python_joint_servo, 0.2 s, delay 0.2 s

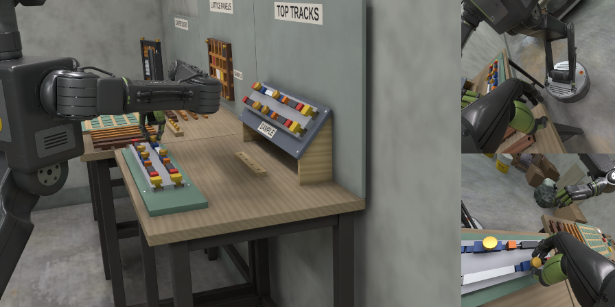R joints 81 21 -80 78 110 -71 -54, 479 12 67, -1 0 -100, -27 96 0, 17, tips 16 31 124, 24 63 125, 6 63 124, -10 40 65, -21 39 58. L joints 87 62 -91 86 124 -97 -106, 404 321 65, 0 0 -100, 66 75 0, 30, tips 15 -24 124, 24 -69 125, 6 -70 125, -10 -40 66, -21 -39 60. Torso joints 384. Base. Camera -781 -1276 516, 75 59 -28, 60 -80 -6
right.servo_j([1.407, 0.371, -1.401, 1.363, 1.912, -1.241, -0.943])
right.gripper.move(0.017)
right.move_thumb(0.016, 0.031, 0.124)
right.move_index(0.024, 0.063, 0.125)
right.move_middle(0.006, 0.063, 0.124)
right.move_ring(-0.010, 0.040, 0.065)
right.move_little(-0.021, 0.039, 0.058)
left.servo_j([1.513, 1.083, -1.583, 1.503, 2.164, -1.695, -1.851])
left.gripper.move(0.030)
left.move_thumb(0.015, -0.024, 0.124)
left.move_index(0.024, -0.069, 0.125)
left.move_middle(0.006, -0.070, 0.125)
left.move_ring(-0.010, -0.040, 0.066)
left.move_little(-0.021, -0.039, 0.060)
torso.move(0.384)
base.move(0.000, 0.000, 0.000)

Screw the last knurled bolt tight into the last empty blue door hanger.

right.servo_j([1.468, 0.503, -1.522, 1.664, 1.578, -0.940, -0.160])
right.gripper.move(0.001)
right.move_thumb(0.018, 0.060, 0.111)
right.move_index(0.021, 0.047, 0.120)
right.move_middle(0.005, 0.048, 0.118)
right.move_ring(-0.010, 0.040, 0.061)
right.move_little(-0.020, 0.040, 0.054)
left.servo_j([1.513, 1.082, -1.583, 1.502, 2.165, -1.696, -1.850])
